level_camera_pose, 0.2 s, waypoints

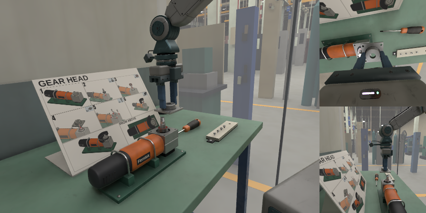R 19 150 611, 0 100 0, 68 0 73, 43. Base. Camera 313, -1 25 97, 100 6 0
R505537403500600500568500573043 B500500500

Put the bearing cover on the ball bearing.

R500536394500600500566500575033
